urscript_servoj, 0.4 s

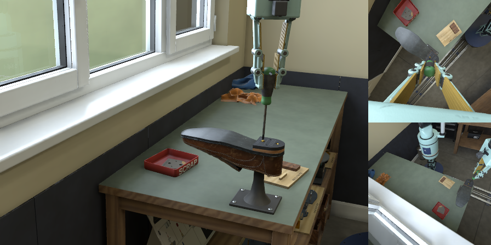R joints -44 38 88 1 54 -61, 630 595 1148, 0 2 -100, -96 -26 0, 31. Torso joints 213. Base. Camera 692 1876 1429, 12 -94 -31, -99 -13 2
servoj([-0.7766, 0.6615, 1.5370, 0.0165, 0.9341, -1.0702])
rq_move(210)
set_torso([0.213])
set_base([0.000, 0.000, 0.0000])

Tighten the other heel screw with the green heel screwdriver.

servoj([-0.7765, 0.6623, 1.5363, 0.0206, 0.9435, -1.7295])
rq_move(255)
